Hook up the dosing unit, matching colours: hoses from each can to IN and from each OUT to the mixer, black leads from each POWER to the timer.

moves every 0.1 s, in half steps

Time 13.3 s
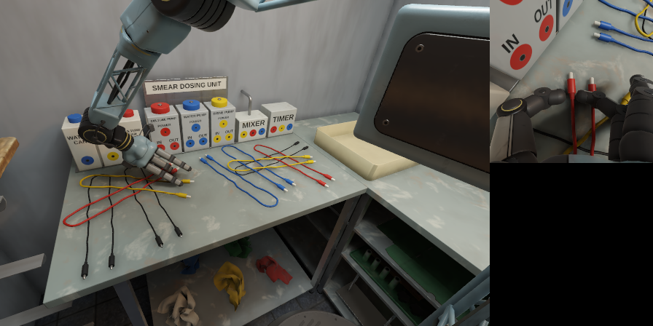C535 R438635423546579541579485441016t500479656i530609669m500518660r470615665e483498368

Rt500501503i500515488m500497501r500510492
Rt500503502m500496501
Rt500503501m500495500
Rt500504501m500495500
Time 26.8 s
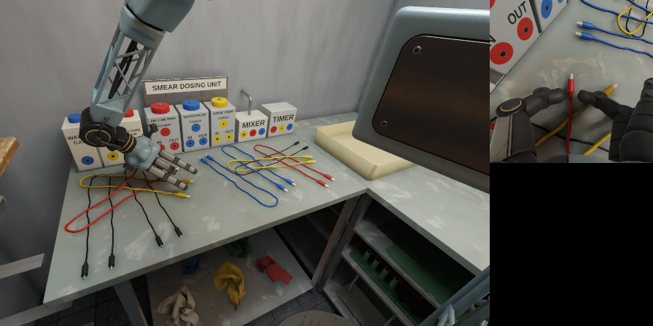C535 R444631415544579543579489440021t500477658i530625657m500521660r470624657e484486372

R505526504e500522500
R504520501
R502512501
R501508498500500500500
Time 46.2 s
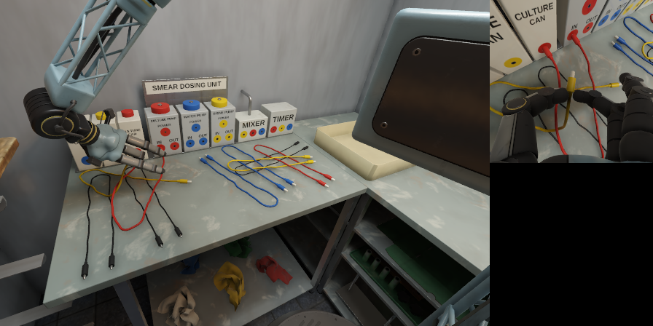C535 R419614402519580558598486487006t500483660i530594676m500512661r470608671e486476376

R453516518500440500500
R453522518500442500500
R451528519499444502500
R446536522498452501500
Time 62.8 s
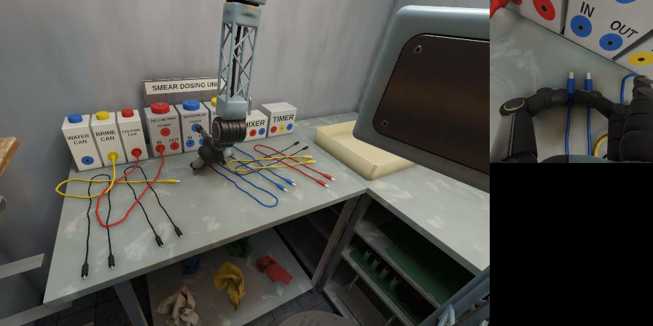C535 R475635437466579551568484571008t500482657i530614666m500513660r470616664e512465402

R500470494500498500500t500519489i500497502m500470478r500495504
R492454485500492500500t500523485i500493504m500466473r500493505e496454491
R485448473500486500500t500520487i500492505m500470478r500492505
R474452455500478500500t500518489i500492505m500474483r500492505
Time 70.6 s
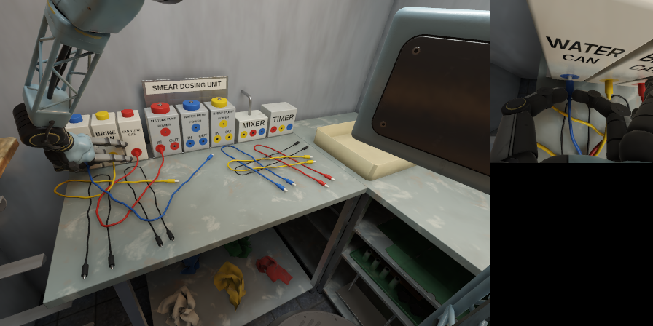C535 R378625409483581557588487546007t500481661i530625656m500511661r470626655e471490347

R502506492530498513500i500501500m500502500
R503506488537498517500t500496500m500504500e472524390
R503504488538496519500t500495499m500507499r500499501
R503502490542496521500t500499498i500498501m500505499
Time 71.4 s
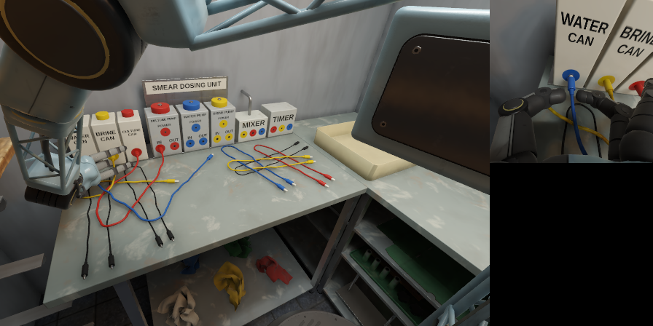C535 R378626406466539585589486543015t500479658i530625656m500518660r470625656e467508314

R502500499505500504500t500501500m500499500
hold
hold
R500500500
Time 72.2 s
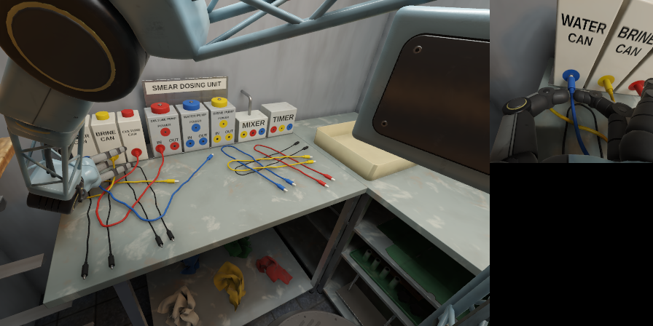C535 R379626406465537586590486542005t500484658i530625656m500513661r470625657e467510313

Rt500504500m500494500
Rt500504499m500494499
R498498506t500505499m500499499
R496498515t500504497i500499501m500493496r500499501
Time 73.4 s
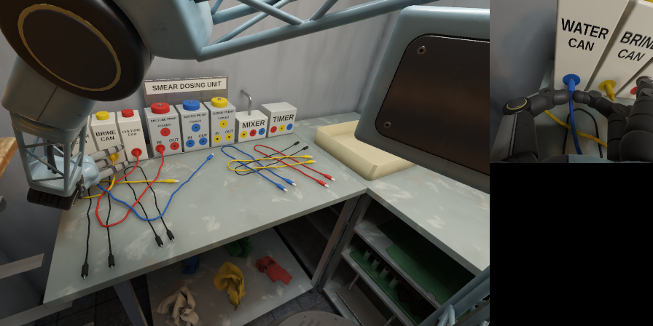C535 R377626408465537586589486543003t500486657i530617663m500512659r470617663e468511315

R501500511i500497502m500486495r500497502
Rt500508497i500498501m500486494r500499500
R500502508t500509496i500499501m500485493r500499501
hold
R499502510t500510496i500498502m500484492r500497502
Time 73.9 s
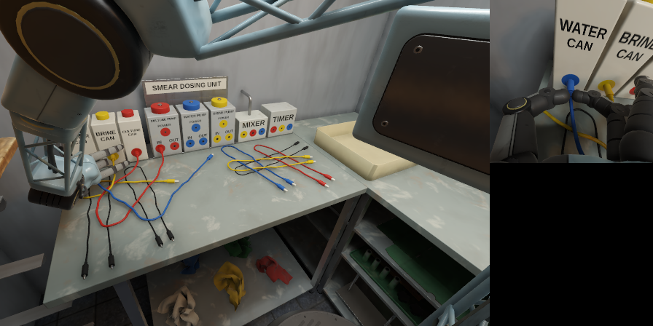C535 R378625408465537586589486543002t500485657i530614665m500511660r470615665e468510315

hold
R500502508t500509496i500499500m500485492r500499500
R501502504t500502498i500505496m500494496r500506496
R501502502t500495500i500510492m500505499r500511492
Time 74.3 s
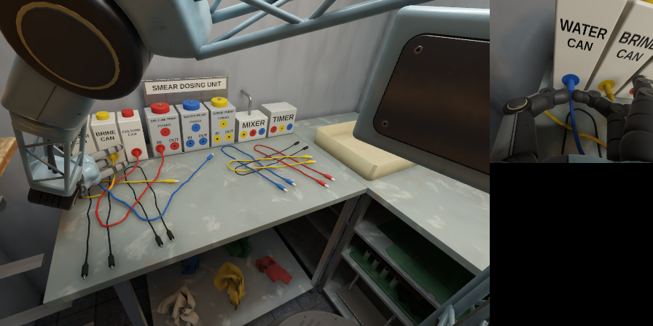C535 R378625408465537586589486543002t500486658i530613666m500511660r470614666e468510315

Rt500493501i500511491m500509500r500511492
R502500501t500492500m500510500
R502498499t500493501r500503497
R506488493t500497500m500502500e493488481
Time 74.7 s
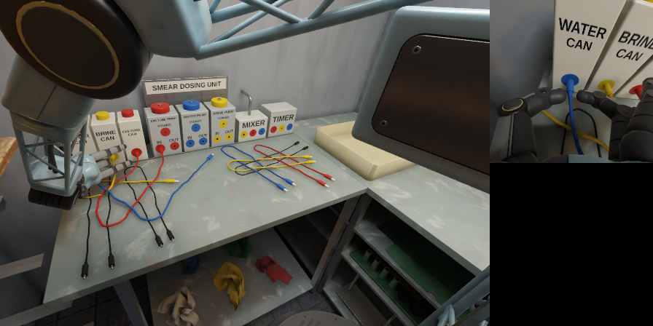C535 R378626408465537586589486542018t500478658i530624658m500520660r470623659e468510315

R515474486504502501500r500502498
R530460482510508503500t500501500r500504496
R556454487515516506500
R579454502521524508500r500504496
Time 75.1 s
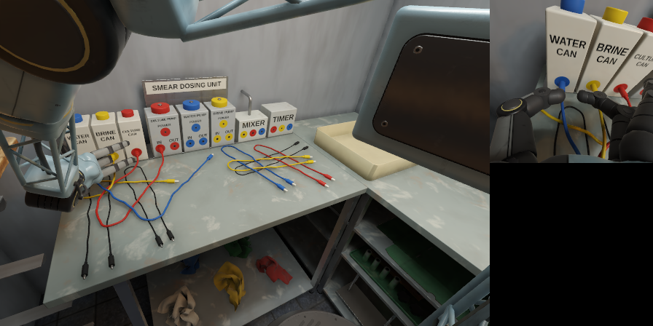C535 R385618405469531590592486537019t500478658i530624657m500520660r470622659e465503307

R596456515524530509500
R607464527525534507500r500504496e501508488
R611472533519538506500
R615486534510540503500
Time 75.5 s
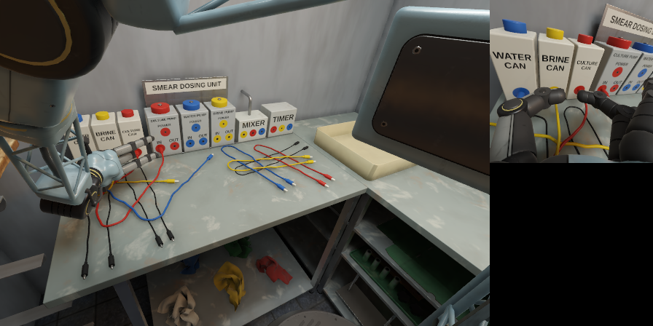C535 R407610410489515598598488513018t500478658i530624657m500520660r470622660e465502304

R616498538498540499500
R616510538485538500500
R614516538472538502500e497434568
R608516538462538503500e501416584
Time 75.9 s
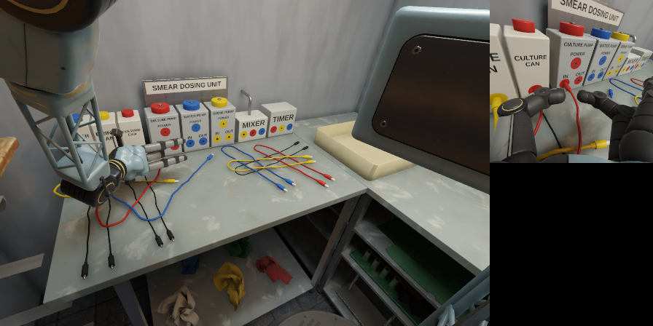C535 R433611418516524596598488487018t500478658i530624657m500520660r470622660e464492315

R601516538455536505500
R596516536449532510500
R591514537448528514500e533394629
R587516538452524515500e540412618
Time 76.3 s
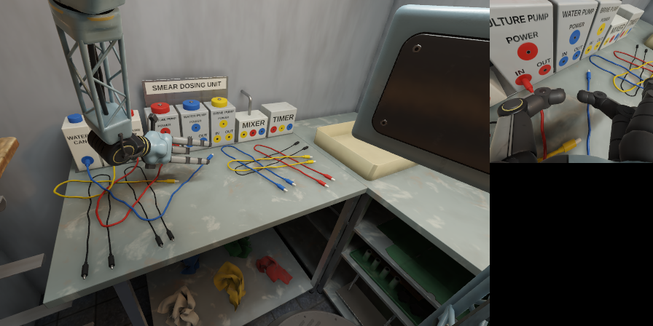C535 R454615425533556576594487469018t500478658i530624657m500520660r470622660e467472338

R582520539459518513500e545434609
R571522535470512510500e540462591
R553524526482508505500e527488558
R532522513e514506531
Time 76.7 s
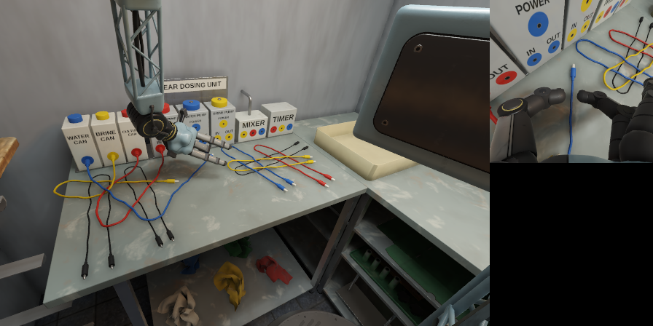C535 R469620432534573559592487463018t500478658i530624657m500520660r470622660e475463355

R513514506
hold
R504500501
hold
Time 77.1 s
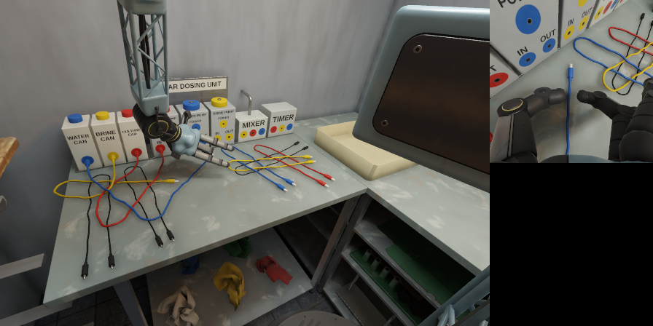C535 R471622433535573558592486463018t500478658i530624657m500520660r470622660e475464357

hold
hold
R509514519497506503500
R518526539492512506500
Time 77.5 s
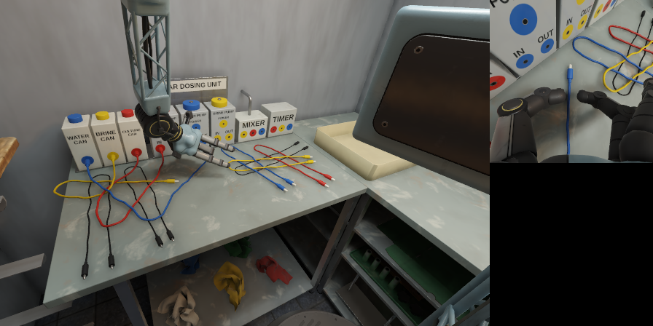C535 R472624435536575556591487460018t500478658i530624657m500520660r470622660e476465359

R525536551491516508500
R523538549491516508500
R516538532494510507500
R509536517496504505500
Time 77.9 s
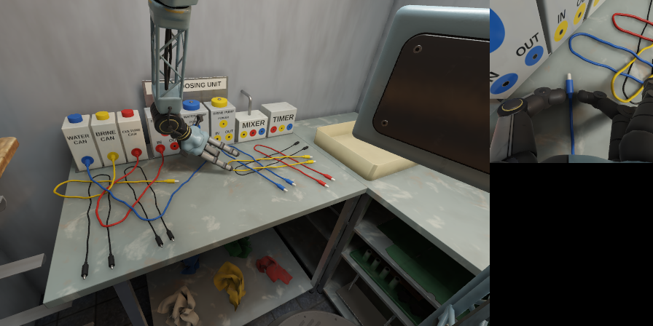C535 R476632443537579548587489452018t500478658i530624657m500520660r470622660e484472373

R504528507
R502520501
R500512500500500500500
Rr500505495
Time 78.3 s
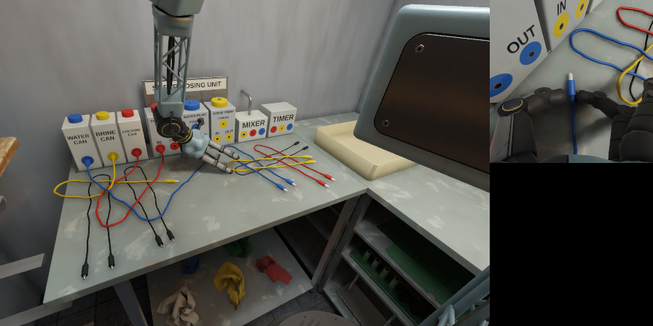C535 R476635444536580548587489452017t500479656i530624657m500520660r470623659e485476374

Rr500505495
Rt500498502r500505495
R503508497r500505495
Rt500498503r500505495
Rt500499502m500499500r500502498
Rt500503502m500495500r500501499
hold
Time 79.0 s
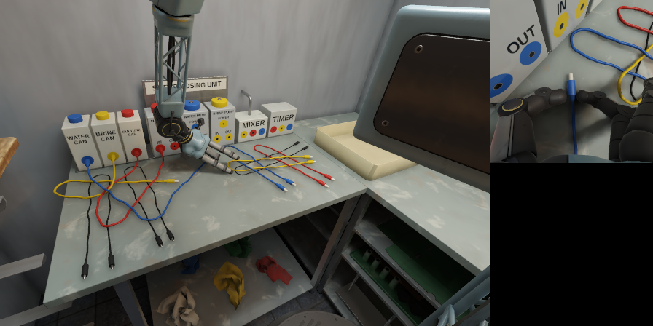C535 R476635444536580548587490452015t500480656i530624657m500519660r470624658e485475374

Rm500495500r500501499
R505508497t500503501m500501500
hold
Rt500503501m500502500
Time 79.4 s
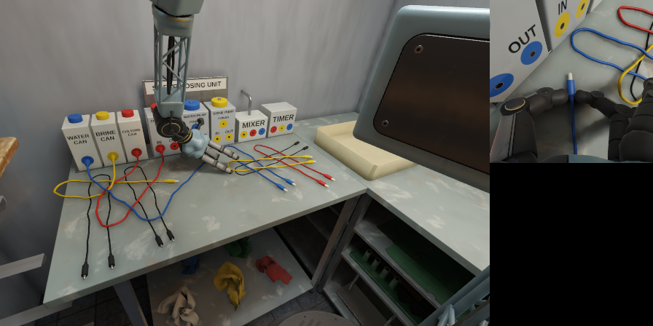C535 R476635444536580548587490452010t500483657i530624657m500516660r470624658e485475374

Rt500503501
hold
Rt500498501m500499500r500501499
Rt500499500i500496504m500496498r500498501
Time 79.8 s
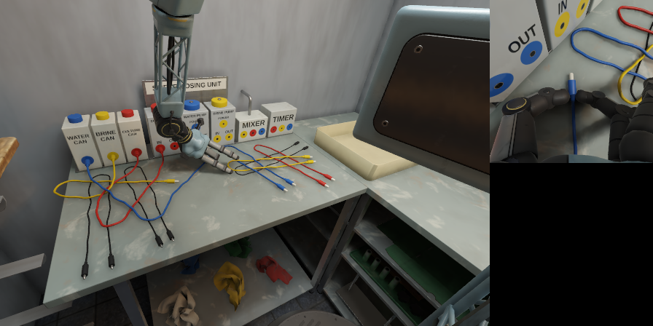C535 R476635444536580548587489452010t500484657i530624657m500517660r470623658e485475374

Ri500493506r500495504
Ri500493506r500494505
Rt500501500i500492506r500494505
Ri500492506m500499500r500494505
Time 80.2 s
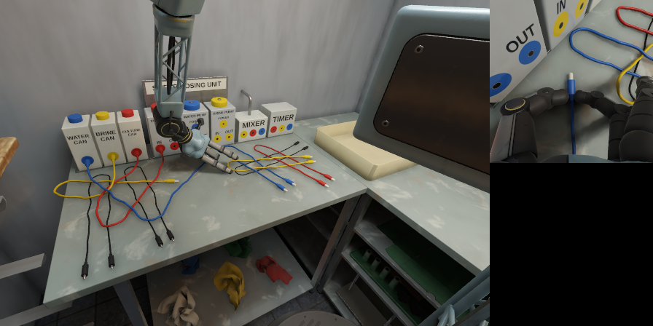C535 R477635444537580547587488452008t500483656i530616664m500515659r470620661e485476375

Ri500492506
Ri500493505
Ri500497502r500499501
Rt500501500i500502499
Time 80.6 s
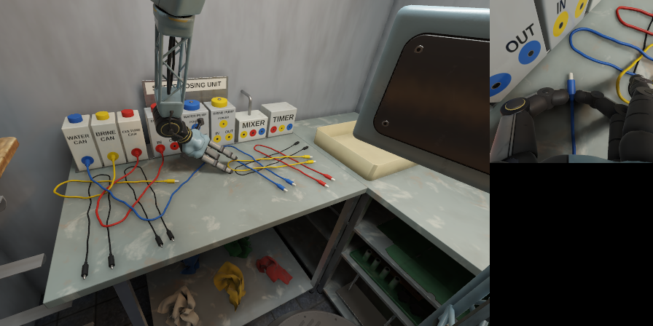C535 R477635444537580547587488452008t500484656i530609669m500515659r470620661e486476375

Rt500499500i500504497m500501500r500501500
hold
Rt500498500m500501500
Rt500497501m500502500
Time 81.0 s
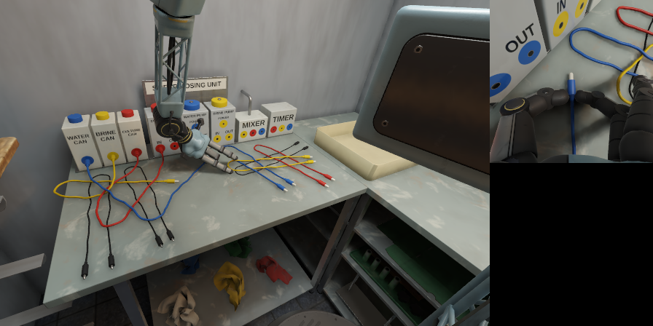C535 R477636444537580547587488452010t500483655i530612667m500516659r470621661e486476375

Rt500496501m500502500r500499501
Rm500502500
Rt500496502
R500504500t500496502r500498501
R501502498t500495503
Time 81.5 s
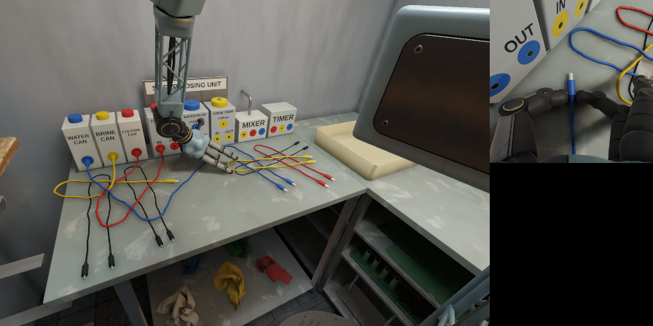C535 R477636444537580547587488452013t500482655i530613666m500518659r470621661e486476375

R499502498r500497502
R497502497r500503497
R497504497r500504496
R497508497r500497502
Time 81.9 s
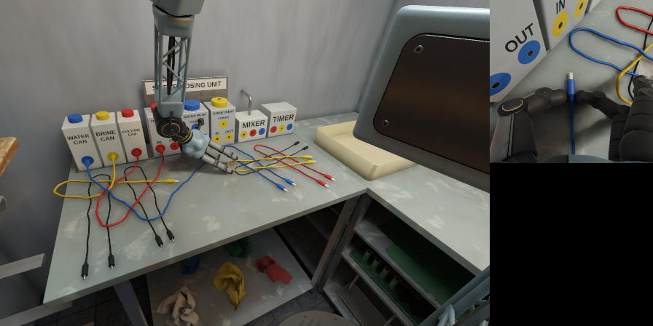C535 R477635444537580548587488452015t500480656i530613666m500518659r470622659e485475375

hold
Rt500496503r500498502
Rr500497504
hold
Rt500498504i500512490m500500501r500502499
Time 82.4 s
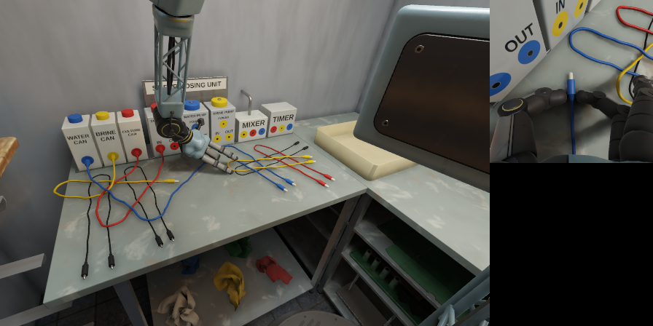C535 R477636444537580548587489452015t500480656i530613666m500518659r470622659e485476374

Rt500502503m500496501r500503498
Rt500503502i500510492
Rt500503502m500495500
Rt500503501m500501500
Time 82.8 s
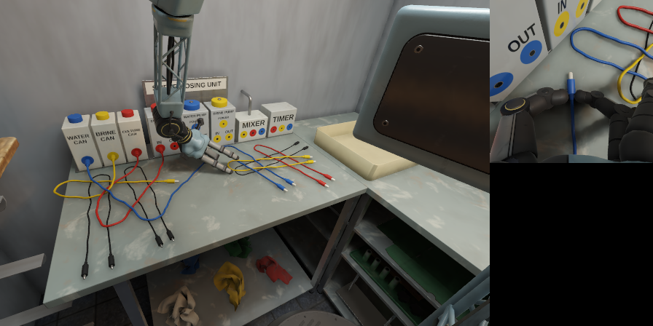C535 R476635444536580548587489452009t500483657i530624657m500516660r470624658e485475374

Rt500498501m500499500
Rt500499500i500497502m500496498r500499500
Rt500499500i500493506r500496503
Ri500493506r500494505
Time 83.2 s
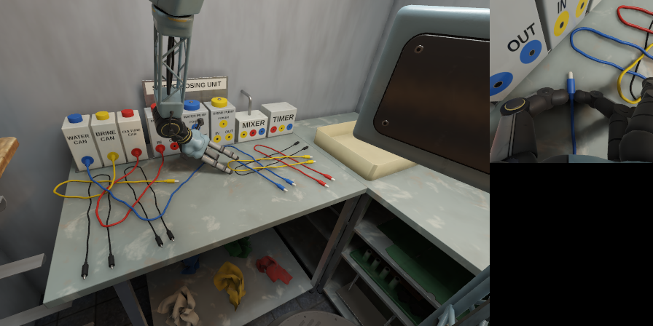C535 R476635444537580548587489452008t500483656i530622659m500514660r470622660e485476374

Rt500501500i500492506r500494505
Ri500492506r500494505
Ri500492506
Ri500492505
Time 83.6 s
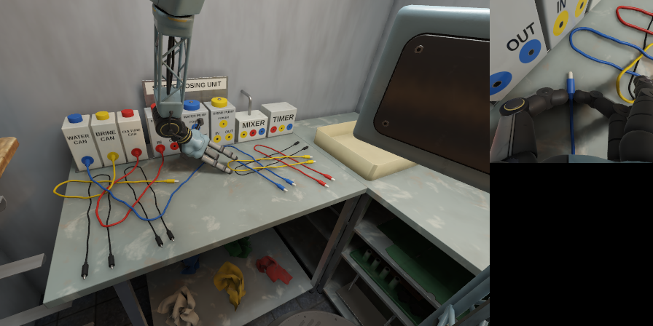C535 R476635443537580547587488452008t500482656i530613666m500514659r470619662e485476375

R502506499t500504499m500494497
R502490499t500511495i500498501m500483490r500496503
R500472500t500519489i500499501m500471480r500495504e492468485
R498454501504496501500t500523484i500495503m500466473r500495504
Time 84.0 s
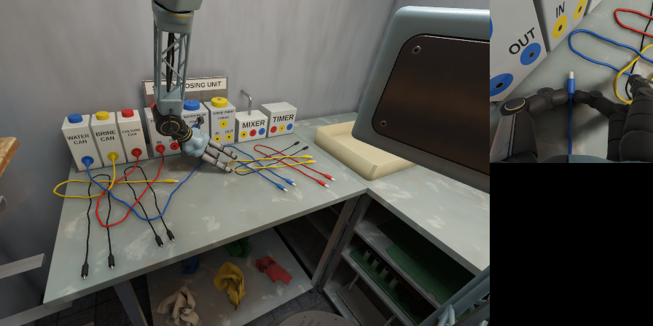C535 R477633444537580548587488452007t500483658i530608669m500513659r470613667e485473374

R497446497504492499500t500521486i500492505m500469478r500496503
R493446496510484495500t500519487i500492505m500473482r500493504
R489452495515474492500t500517489i500491504m500478487r500492505
R485462494519464491500t500514491i500492504m500481490r500496503e454486416
